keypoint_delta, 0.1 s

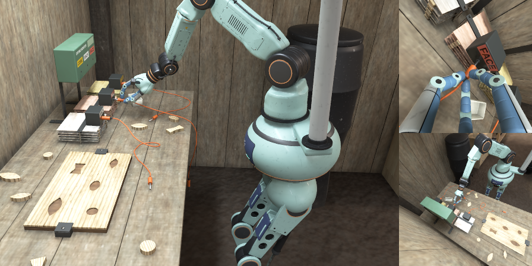R -296 634 1494, -73 68 7, -26 -37 89, 10, tips 0 -9 148, 14 8 148, -11 7 148. Base. Camera 1529, 2 47 88, 100 -3 0

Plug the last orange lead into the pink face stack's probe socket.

R495497501497496508502504491t500508497i499499500m502496498 B500500500
